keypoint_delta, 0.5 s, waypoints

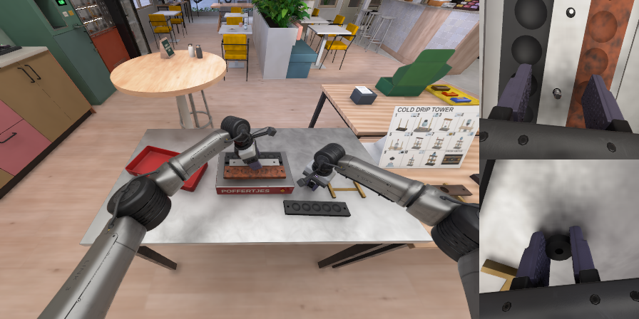R 304 573 364, 0 100 0, -68 0 73, 25. L 64 474 412, 45 89 0, 1 0 -100, 57. Base. Head 0 49. Camera 589, 0 75 66, 100 0 0

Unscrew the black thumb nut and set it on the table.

R500500500525500473475500527 L500502500499500539500500461
